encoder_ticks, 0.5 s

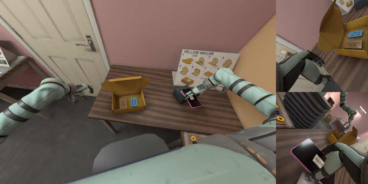R joints 3 75 -13 84 141 -91 -72, 332 -472 913, 4 -1 -100, 5 100 -1, 69, tips 13 -2 105, 18 80 106, 3 80 106. L joints 36 58 -39 114 75 -71 39, 465 195 975, 0 0 -100, -83 56 0, 38, tips 13 -14 104, 17 -64 106, 3 -65 105. Torso joints 334. Base. Head -14 52. Camera 87 -19 1454, 56 -15 -81, -24 -97 1
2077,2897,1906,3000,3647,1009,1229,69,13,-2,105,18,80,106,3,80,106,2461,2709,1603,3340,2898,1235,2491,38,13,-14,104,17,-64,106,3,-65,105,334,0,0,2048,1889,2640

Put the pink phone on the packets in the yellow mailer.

2113,2852,1823,3292,3275,1348,1680,54,13,16,106,17,68,107,3,74,106,2460,2709,1604,3340,2898,1236,2491,38,13,-14,104,17,-65,106,3,-64,106,334,0,0,2048,1890,2640
